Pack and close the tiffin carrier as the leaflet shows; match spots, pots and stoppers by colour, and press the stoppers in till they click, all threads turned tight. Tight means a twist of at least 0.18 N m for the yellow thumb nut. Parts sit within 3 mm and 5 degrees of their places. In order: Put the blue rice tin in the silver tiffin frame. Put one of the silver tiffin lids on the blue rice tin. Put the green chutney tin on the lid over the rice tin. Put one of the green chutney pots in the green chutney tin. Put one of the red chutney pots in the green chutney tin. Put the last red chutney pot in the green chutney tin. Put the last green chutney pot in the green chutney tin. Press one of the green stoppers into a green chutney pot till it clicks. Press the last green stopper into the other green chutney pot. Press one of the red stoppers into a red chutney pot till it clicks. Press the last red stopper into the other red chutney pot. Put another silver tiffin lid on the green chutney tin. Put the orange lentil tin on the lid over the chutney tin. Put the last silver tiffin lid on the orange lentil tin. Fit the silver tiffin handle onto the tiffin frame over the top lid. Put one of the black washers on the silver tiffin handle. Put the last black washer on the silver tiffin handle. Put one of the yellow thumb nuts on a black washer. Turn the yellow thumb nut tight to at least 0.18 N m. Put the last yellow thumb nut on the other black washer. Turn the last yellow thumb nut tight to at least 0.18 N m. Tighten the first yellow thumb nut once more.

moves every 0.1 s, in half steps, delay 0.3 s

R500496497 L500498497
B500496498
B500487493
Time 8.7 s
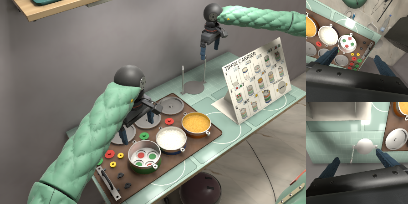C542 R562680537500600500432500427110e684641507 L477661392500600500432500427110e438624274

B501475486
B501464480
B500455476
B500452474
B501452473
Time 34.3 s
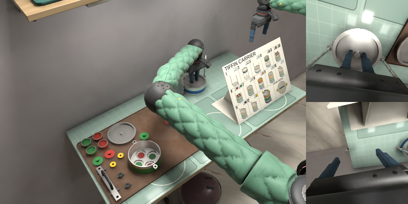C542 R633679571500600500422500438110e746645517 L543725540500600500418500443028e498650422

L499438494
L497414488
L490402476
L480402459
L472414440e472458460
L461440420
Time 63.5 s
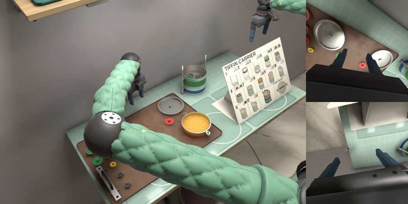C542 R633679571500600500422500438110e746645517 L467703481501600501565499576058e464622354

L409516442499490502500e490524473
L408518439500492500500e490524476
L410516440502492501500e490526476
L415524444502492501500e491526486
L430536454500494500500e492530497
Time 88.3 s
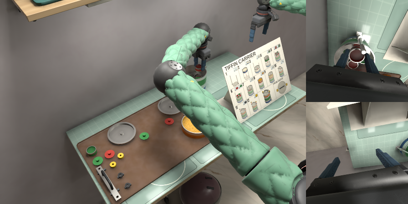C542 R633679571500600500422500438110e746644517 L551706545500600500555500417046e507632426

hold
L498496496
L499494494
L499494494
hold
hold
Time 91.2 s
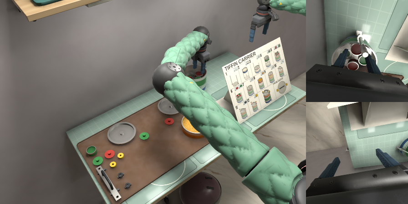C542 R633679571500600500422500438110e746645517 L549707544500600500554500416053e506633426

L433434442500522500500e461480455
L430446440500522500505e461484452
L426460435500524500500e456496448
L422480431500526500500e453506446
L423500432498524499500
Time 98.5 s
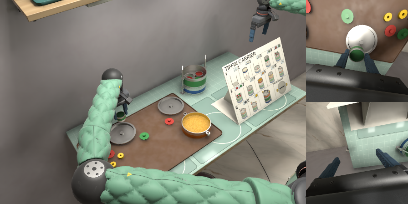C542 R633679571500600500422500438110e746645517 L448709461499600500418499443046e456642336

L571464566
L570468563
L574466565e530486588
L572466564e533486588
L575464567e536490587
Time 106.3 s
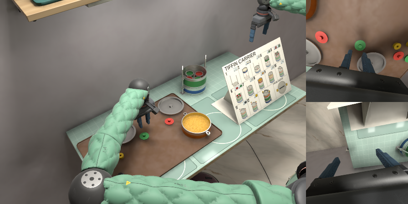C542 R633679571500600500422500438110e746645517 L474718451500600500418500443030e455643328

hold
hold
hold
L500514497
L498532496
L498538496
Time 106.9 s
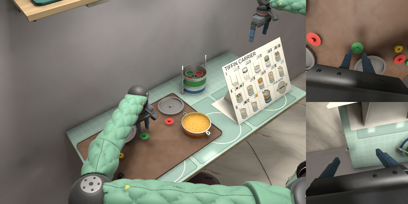C542 R633679571500600500422500438110e746645517 L474722450500600500418500443030e454646326

L501530496
L501520496
L500510497501500498500
L500504497
L500502497500500500470
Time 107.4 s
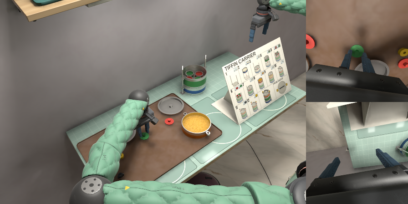C542 R633679571500600500422500438110e746645517 L473730450500600500418500443030e454649327

L500502497
hold
hold
hold
hold
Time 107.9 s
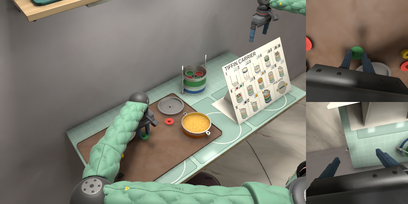C542 R633679571500600500422500438110e746645517 L473732449500600500418500443024e454650327

hold
L505472506e502488521
L514444518e503478530
L531434542e507470555
L545436564
L553442577
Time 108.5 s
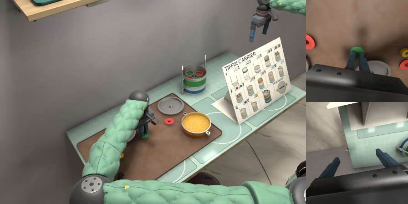C542 R633679571500600500422500438110e746645517 L474728451500600500418500443013e454649327

L554448579
L554450579
L553450577e526476598
L554448579e530474598
L557446581e535478599
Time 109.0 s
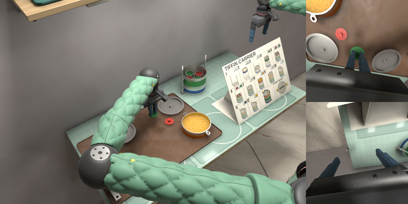C542 R633679571500600500422500438110e746645517 L487713470500600500418500443013e457641345

L556450580e537484596
L555448581e541484596
L554450579e545484594
L554450579e550486595
L554450579e554488593
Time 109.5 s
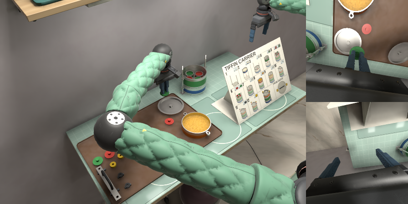C542 R633679571500600500422500438110e746645517 L502699493500600500418500443013e465633369

L556448580e558492594
L556452580e564492593
L556456583e570492595
L558468584
L556486583
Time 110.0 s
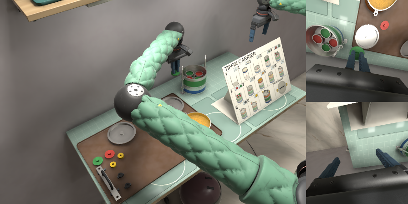C542 R633679571500600500422500438110e746645517 L517686516500600500418500443013e478627392

L554522576
L545556564
L534582552
L528588540
L517578524e532552541
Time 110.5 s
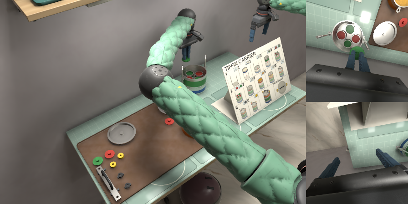C542 R633679571500600500422500438110e746644517 L533685538500600499418500443013e496627414

L509564511
L504542501
L501522496
L498508496
hold
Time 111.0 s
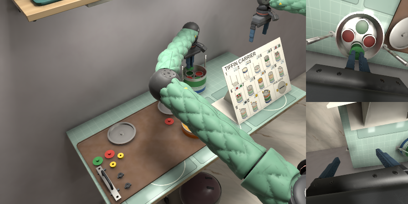C542 R633679571500600500422500438110e746644517 L538706547500600500418500443013e503638424

hold
hold
L501510498
L500522500
L500522500
L498514499
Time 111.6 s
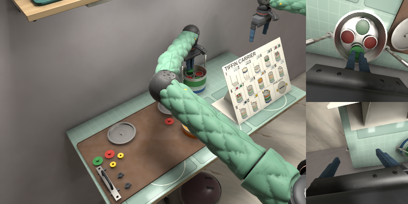C542 R633679571500600500422500438110e746644517 L538708547500600500418500443013e503640425

L498512496
L499514494
L501516496
L501522496
hold
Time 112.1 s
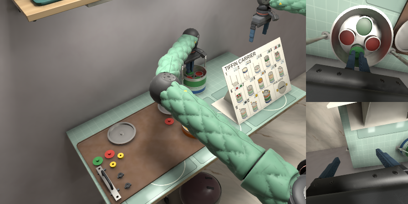C542 R633679571500600500422500438110e746644517 L538713548500600500418500443013e503643425

L500522497
hold
hold
L499508494
L499498494500500500510
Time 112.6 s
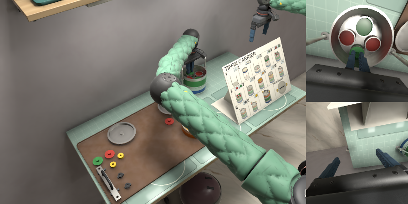C542 R633679571500600500422500438110e746644517 L538714548500600501418500443013e503644426

L499496494
L499488494
L499462494
L497434490
L488412482
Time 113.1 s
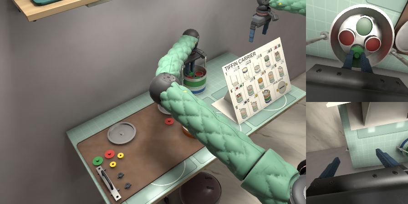C542 R633679571500600500422500438110e746644517 L538714548500600500418500443022e503644425

L477400471e496458485
L466402458e488456476
L456408451
L447436437
L435466423498500499508
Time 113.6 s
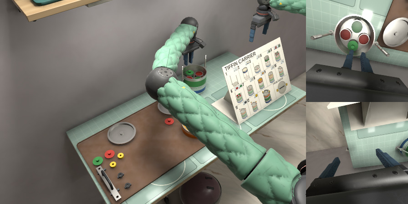C542 R633679571500600500422500438110e746644517 L535697544500600500418500443023e500634421

L428494418
L428510418e447510437
L429518417e450512437
L430518415e451518435
L428522416e452524430
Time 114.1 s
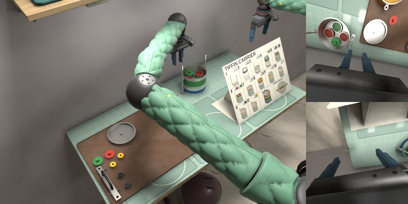C542 R633679571500600500422500438110e746644517 L517684525500600500418500443031e486627403

L428520419e458522432
L429520417e460522432
L428520416e463522429
L429522417e466524431
L429522417e470522432
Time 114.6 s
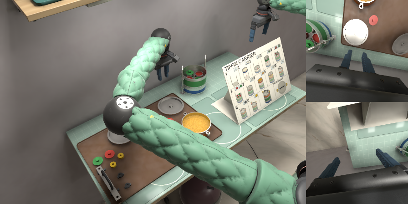C542 R633679571500600500422500438110e746645517 L498690502500600500418500443031e471629380

L428520419
L428520416
L429520417
L429522417e482524433
L428522416e486518431
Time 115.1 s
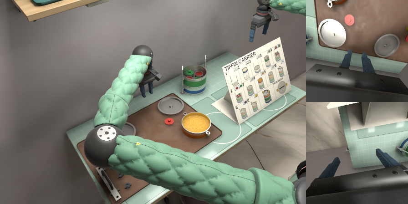C542 R633679571500600500422500438110e746645517 L480696482500600500418500443031e461633356

L429520417
L428522416
L428520419
L430520420e496520438
L431520418e498518437
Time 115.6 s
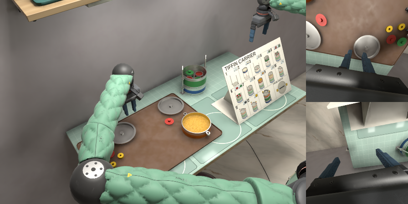C542 R633679571500600500422500438110e746645517 L458703457500600500418500443031e456639332

L428520416e500520438
L429524417e502520442
L426524417
L430524420
L442532431
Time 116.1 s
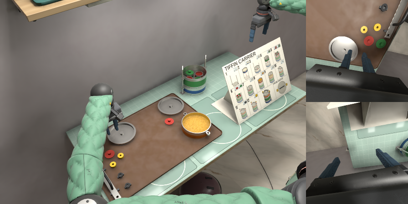C542 R633679571500600500422500438110e746645517 L439709435500600500418500443031e455645311

L454542444
L475540470
L489530487
L500514497
hold
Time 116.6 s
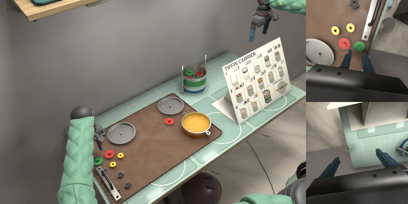C542 R633679571500600500422500438110e746645517 L423719417501600500418500443031e456651296

L501496498
hold
hold
hold
L503498500
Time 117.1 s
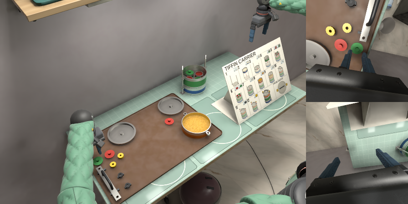C542 R633679571500600500422500438110e746645517 L422722416500600500418500443031e456653295

L504498501
hold
L503498500502500501500
L501498498
hold
L500506497e497494518
L500524497e496502519
